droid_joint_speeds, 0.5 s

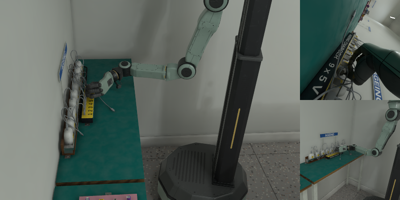R joints -2 9 81 79 -51 -165, 699 196 74, 94 27 -20, -27 96 3, 0, tips 22 47 128, 27 65 131, 8 54 76, -13 52 67. Torso joints 655. Base. Camera 147 1731 1114, 11 -82 -56, -99 -15 4

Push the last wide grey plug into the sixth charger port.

[0.00, 0.01, -0.08, 0.05, 0.01, -0.08, 1.00, -0.002, -0.002, 0.001, 0.000, 0.000, 0.001, 0.000, 0.000, 0.002, 0.000, -0.001, 0.003, -0.001, 0.000, 0.000, 0.000]
